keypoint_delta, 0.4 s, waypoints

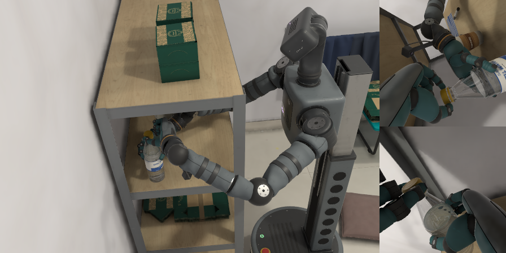R -210 916 946, -19 44 -88, -98 0 21, 53, tips 15 13 124, 21 79 125, 4 82 125, -12 81 122, -28 78 109. L -204 818 947, -83 32 46, -47 3 -88, 18, tips 15 -24 124, 16 -70 125, 7 -45 63, -10 -43 56, -22 -41 51. Camera 1030, -5 64 77, 100 8 0

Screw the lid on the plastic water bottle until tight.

R501500500485500503514500497t500525496i500488499m500491499r500496500l500500500 L516501547486498399457498424t501506500i499496501m500500507r500503508l501502505
